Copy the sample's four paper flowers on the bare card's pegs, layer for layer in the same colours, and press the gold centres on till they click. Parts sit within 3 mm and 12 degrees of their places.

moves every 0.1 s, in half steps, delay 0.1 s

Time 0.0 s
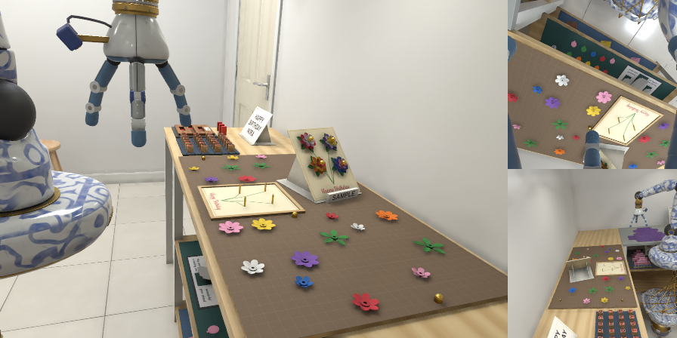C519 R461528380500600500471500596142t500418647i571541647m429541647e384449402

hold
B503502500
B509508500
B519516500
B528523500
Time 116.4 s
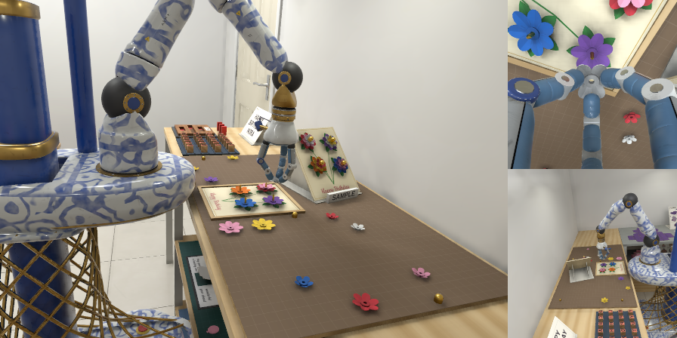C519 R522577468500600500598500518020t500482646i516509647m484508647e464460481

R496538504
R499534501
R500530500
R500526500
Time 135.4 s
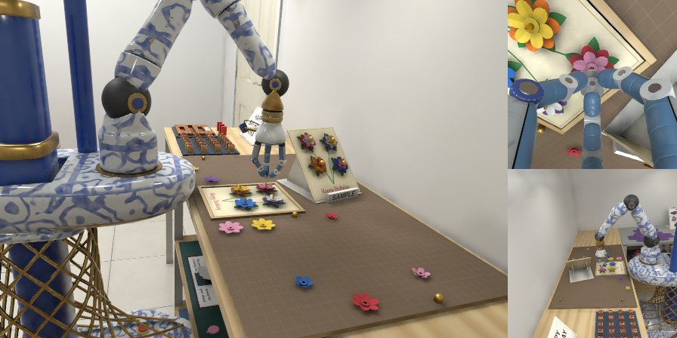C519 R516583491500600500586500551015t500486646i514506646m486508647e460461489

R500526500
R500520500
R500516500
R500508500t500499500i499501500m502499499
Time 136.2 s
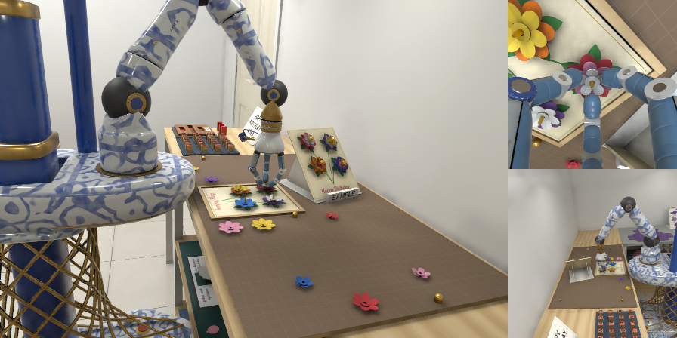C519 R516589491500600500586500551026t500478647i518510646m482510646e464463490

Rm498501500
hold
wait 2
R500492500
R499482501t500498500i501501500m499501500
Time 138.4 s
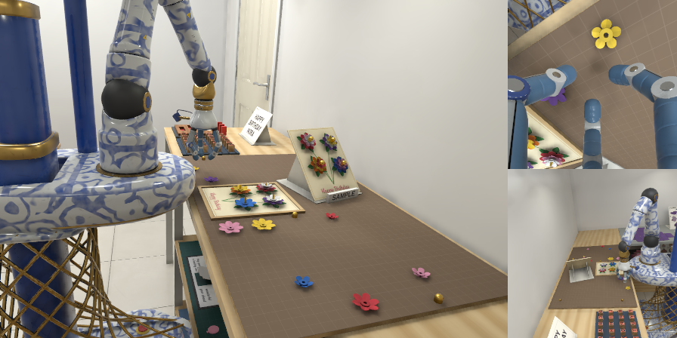C519 R460583526501600500565500576036t500474647i523513647m478513647e432453488

R470504518500498500500
R481502512500498500500
R490500507
hold
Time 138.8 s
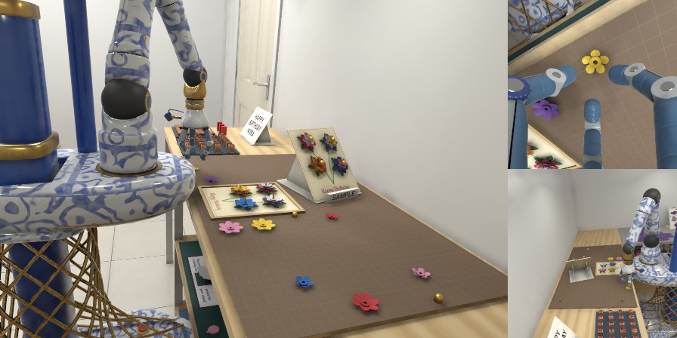C519 R456583529501600500564500577036t500474647i523513647m478513647e430454490

hold
hold
R500504500
R499512501
R497522503499498501500
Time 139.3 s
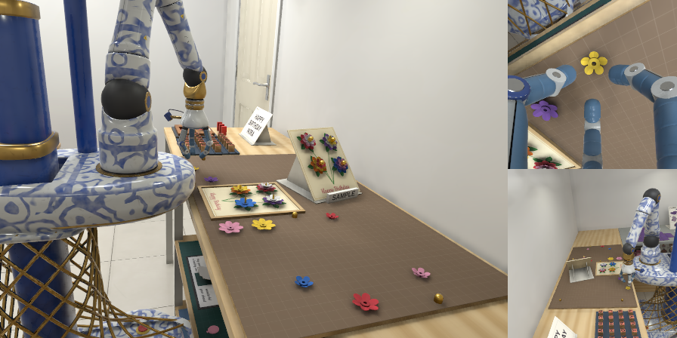C519 R456584529501600500564500577036t500474647i523513647m478513647e431454491

R497530503
R499534501
R500532500
R500524500503498500500
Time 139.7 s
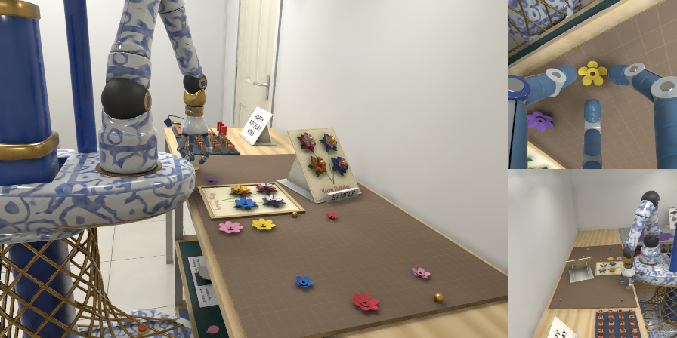C519 R455591530500600499563501577036t500474647i523513647m478513647e433457498

R500516500
R501508499500500500500
hold
R500498500
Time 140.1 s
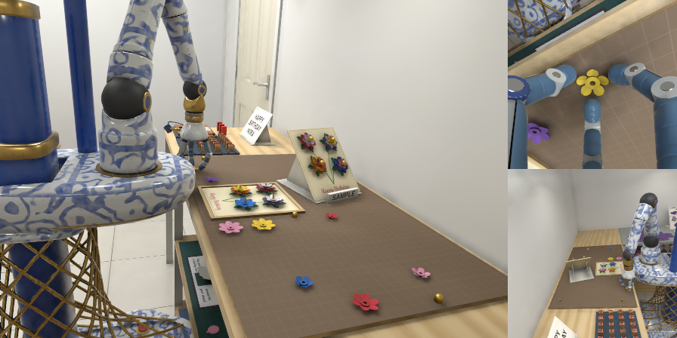C519 R455594530500600500563500578036t500474647i523513647m478513647e434458500

Rt500504500i497498500m502499500
Rt500509500i492495500m507496500
R500500500t500513500i489493500m510494500
Rt500504499i495497499m506497500
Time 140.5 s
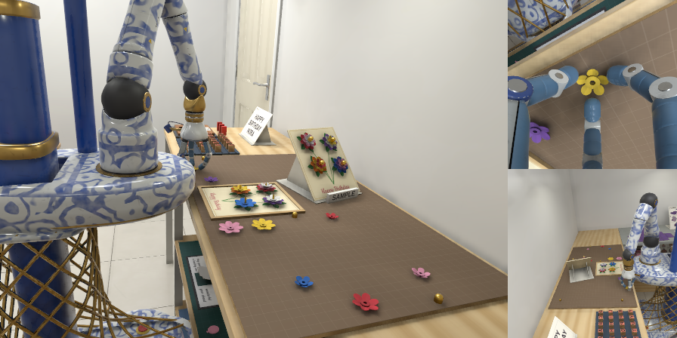C519 R455594530500600500563500578030t500478647i520512647m480512647e434458500

Rt500505498i494496497m505497498
Ri495497497m505497497
hold
hold
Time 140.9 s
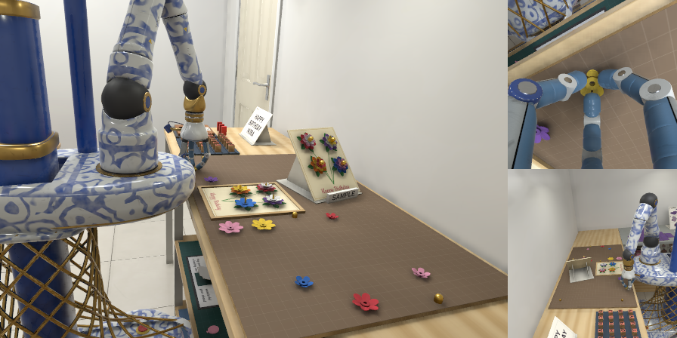C519 R455594530500600500563500578015t500486646i514507646m485508646e434458500

R500492500
R500480500
R503466497t500502499
R510454493
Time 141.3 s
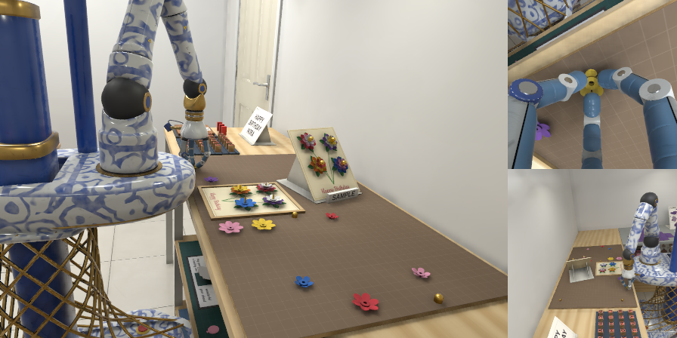C519 R455592530500600500563500578015t500485646i514507646m485508646e433457498

R522446482500502500500
R535442467500504500500
R552448452500506500500
R565456443500508500500
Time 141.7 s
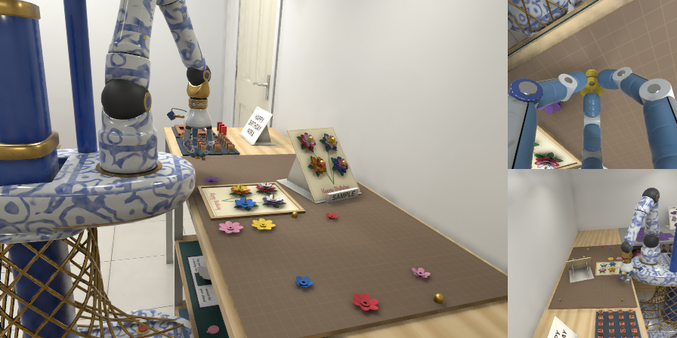C519 R461579524500600501564500577015t500486646i514507646m485508646e433451482

R574468437497510500500
R576476434497510500500
R575482433499512499500
R576486432499514499500
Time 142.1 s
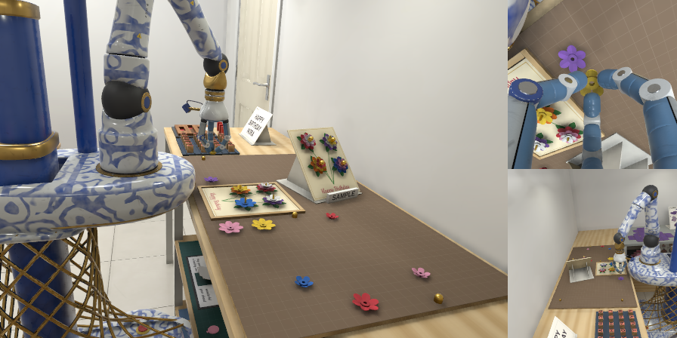C519 R477572511499600500570500572015t500486646i514507646m485508646e435450474

R578494430499516499500
R578500430499516499500
R576504429499516499500
R576508429499516499500e540514534
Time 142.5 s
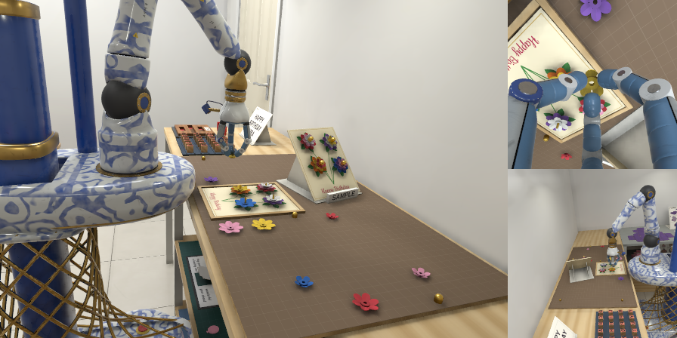C519 R493571496499600501577500563015t500486646i514507646m485508646e441451476

R576512429499514499500
R575512430499512499500
R569510433499510499500
R561510439499508499500
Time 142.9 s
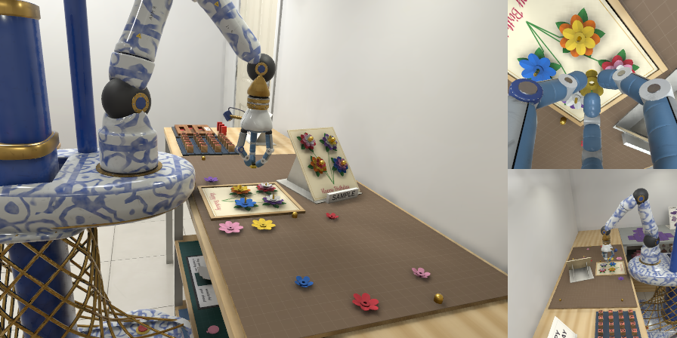C519 R509573481499600500583500555015t500486646i514507646m485508646e452455481

R550508451499506499500
R541506461499504499500
R527504473
R518504484501502499500
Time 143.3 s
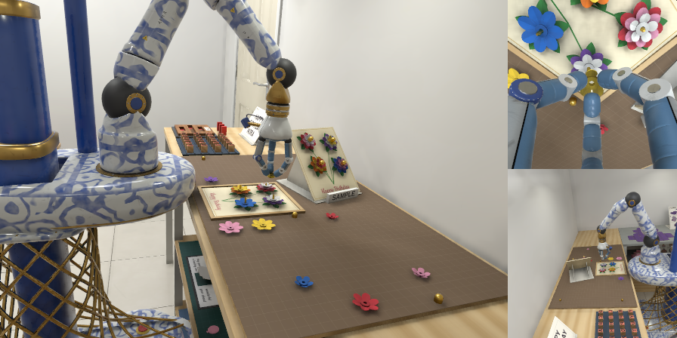C519 R520575471499600500585501552015t500486646i514507646m485508646e460459482

R510502493
R503500497
R500498500499500499500
hold
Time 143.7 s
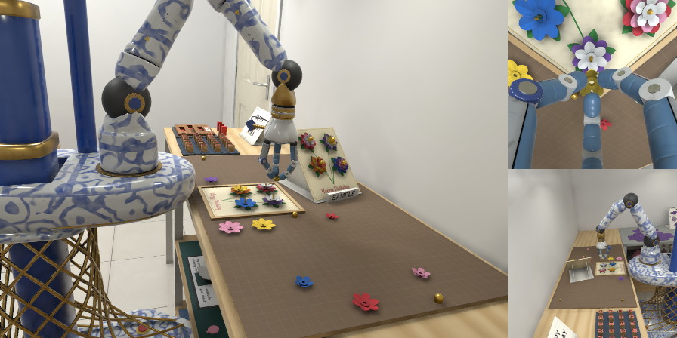C519 R521575469500600500586500552015t500486646i514507646m485508646e461459482

hold
R497506500
R496514502
R496526502
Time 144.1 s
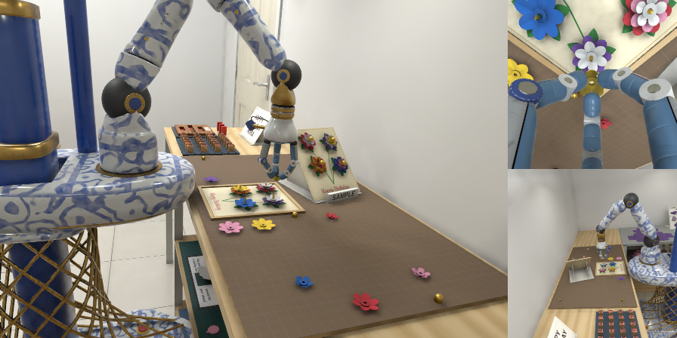C519 R521576469500600500586500552015t500486646i514507646m485508646e462459482

R497534500
R497536500
R499532499
R499528499
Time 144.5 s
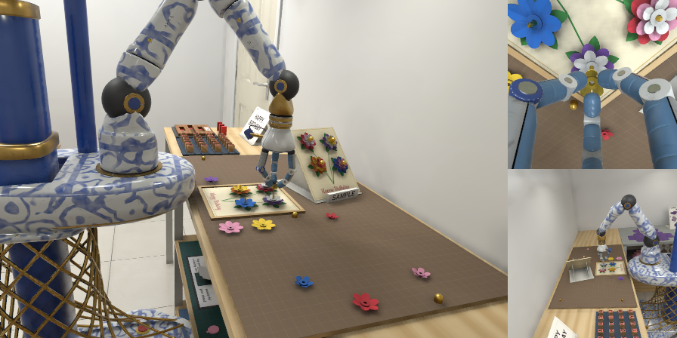C519 R521583470500600500586500552015t500486646i514507646m485508646e466462483

R500526500
R500520500
R500516500e510510509
Rt500499500i499501499m501500499
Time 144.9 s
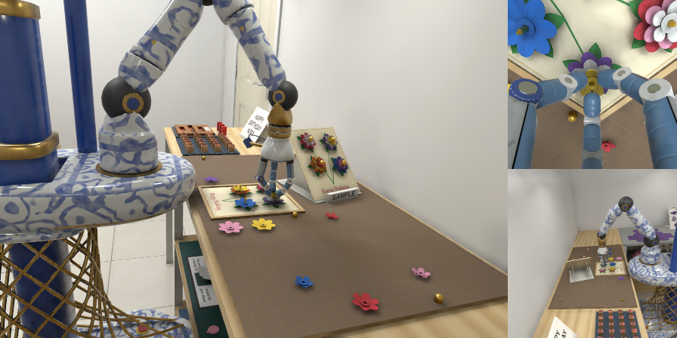C519 R521588470500600500586500552015t500486646i514506646m485508646e469464485

Rt500494501i504504500m497502500
Rt500490501i507506501m494504500
Ri508505501m494504501
Ri505503500
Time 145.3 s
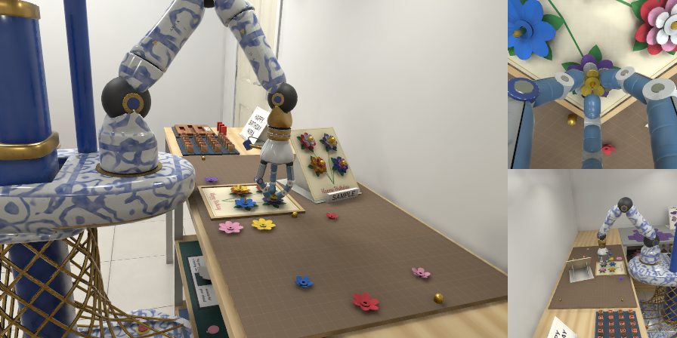C519 R520589469500600500586500552026t500478646i518510646m482511646e470465485

R500500500i502501500m498501500
hold
hold
hold
R500490500
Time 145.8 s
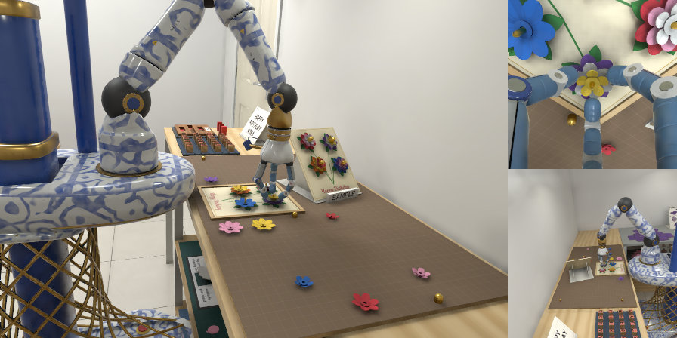C519 R520589469500600500586500552033t500476647i521512646m479512646e470465485

R503480500t500498500i501501500m499501500
R511470497500502500500
R524466492500504500500
R546470482500508500500
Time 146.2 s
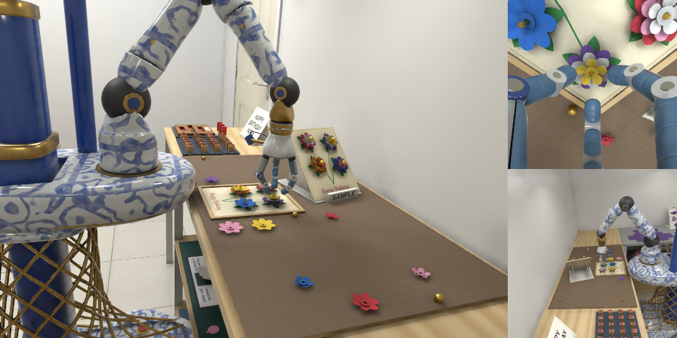C519 R522584469500600500586500551035t500474647i522513647m478513646e468463484

R570480474500514500500
R586494468499520501500
R593502466500526500500
R591506469500526500500
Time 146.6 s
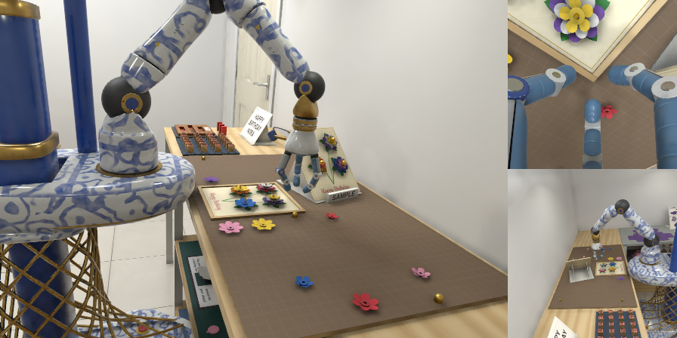C519 R540581463499600500593501538036t500474647i522513647m478513647e478471484

R582510470501520499500
R568510476500514497500
R553508481500510497500
R536506487500506497500
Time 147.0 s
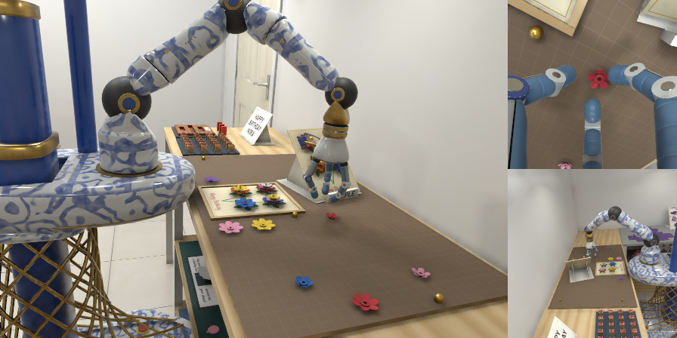C519 R555583458499600500596501527036t500474647i522513647m478513647e489480482

R524504492500504500500
R513502495
hold
R500498500500500497500
